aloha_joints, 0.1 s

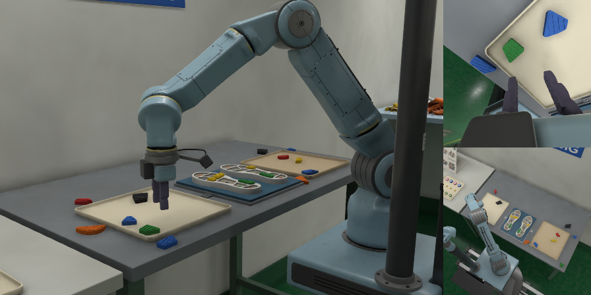R joints -56 31 1 97 -17 61 -24, 349 432 64, 0 -1 -100, 90 -43 0, 41. Torso joints 389. Base. Camera -365 1087 382, 63 -75 -20, -76 -65 0
[-0.971, 0.545, 0.015, 1.699, -0.300, 1.057, -0.416, 0.57, 0.389, 0.000, 0.000, 0.000]

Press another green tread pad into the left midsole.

[-0.982, 0.608, 0.050, 1.622, -0.321, 1.062, -0.478, 0.57, 0.390, 0.000, 0.000, 0.000]
